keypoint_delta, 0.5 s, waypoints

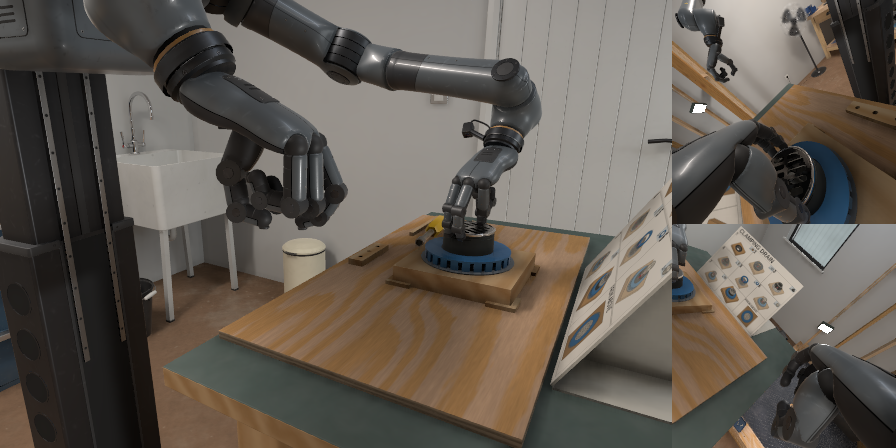R -48 115 389, 0 100 0, 96 -1 -27, 9, tips 17 29 107, 25 64 109, 6 44 75, -13 40 67. L 225 214 754, -1 100 -2, 70 2 72, 77, tips 18 0 125, 28 -93 125, 6 -93 125, -14 -43 57. Base. Camera 319, 0 27 96, 100 0 0

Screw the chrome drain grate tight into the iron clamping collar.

R499500500497500501505500499t500500500i500500500m500500500r500499500 L500500499510499462490501544t500466498i499517500m500516498r500501500 B500500500
